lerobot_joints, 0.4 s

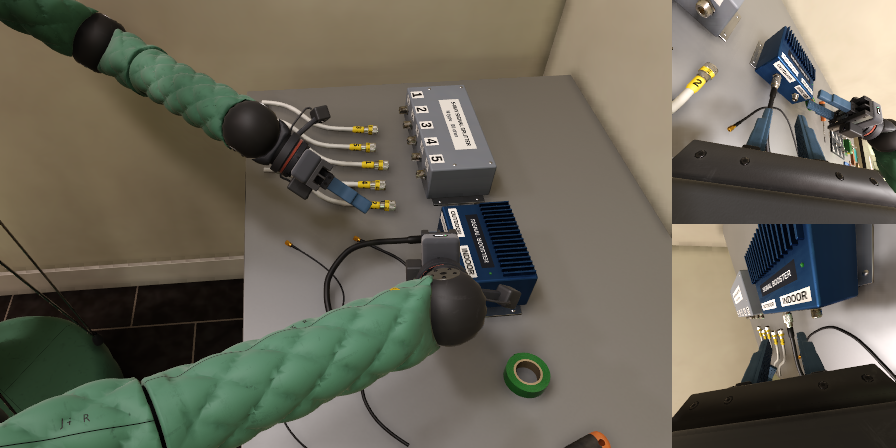R joints 55 48 -63 68 -56 54 6, 945 -356 956, 28 79 -55, -7 -55 -83, 36. L joints 42 9 -61 88 7 -45 86, 862 -236 958, 73 -51 -45, -10 -74 67, 32. Torso joints 833. Camera 673 -860 1637, 15 65 -75, 97 -23 0
{"right_j1.pos": 54.6, "right_j2.pos": 48.1, "right_j3.pos": -63.2, "right_j4.pos": 68.5, "right_j5.pos": -55.5, "right_j6.pos": 54.5, "right_j7.pos": 6.2, "right_grip.pos": 33, "left_j1.pos": 41.5, "left_j2.pos": 9.2, "left_j3.pos": -61.2, "left_j4.pos": 88.5, "left_j5.pos": 6.5, "left_j6.pos": -45.4, "left_j7.pos": 86.4, "left_grip.pos": 30, "t1.pos": 832.6}

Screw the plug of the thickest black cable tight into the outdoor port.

{"done": true}
